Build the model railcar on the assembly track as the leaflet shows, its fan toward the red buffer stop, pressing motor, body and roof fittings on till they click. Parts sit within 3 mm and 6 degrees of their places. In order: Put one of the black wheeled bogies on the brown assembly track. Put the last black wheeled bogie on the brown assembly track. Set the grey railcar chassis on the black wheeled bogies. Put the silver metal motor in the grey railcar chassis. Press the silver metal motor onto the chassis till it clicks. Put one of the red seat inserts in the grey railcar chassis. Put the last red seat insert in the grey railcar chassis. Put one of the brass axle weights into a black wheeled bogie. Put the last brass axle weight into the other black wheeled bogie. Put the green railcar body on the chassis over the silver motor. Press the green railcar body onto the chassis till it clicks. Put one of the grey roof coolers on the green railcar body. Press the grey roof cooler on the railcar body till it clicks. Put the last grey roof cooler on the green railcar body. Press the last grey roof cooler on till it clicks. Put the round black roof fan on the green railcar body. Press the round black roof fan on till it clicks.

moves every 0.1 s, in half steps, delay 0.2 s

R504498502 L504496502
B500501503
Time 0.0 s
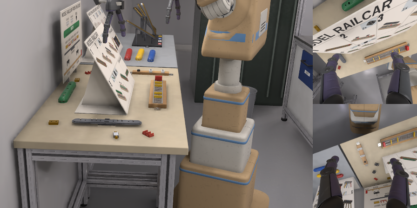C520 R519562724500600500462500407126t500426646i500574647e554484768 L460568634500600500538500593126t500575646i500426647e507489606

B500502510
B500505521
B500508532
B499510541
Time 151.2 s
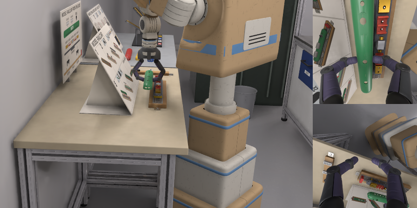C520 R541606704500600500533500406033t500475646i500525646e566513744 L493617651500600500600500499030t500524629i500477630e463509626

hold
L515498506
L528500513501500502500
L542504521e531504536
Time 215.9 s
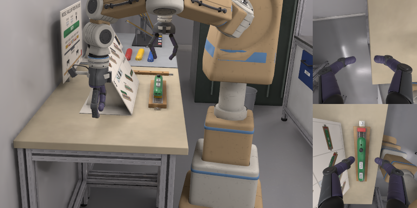C520 R508595676500600500600500497050t500466646i500533647e525504722 L459606529500600500507500600040t500529630i500472631e504516505

hold
hold
hold
hold
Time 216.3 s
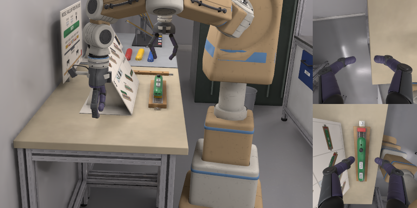C520 R508595676500600500600500497050t500466646i500533647e525504722 L459606529500600500507500600040t500529630i500472631e504516505

done
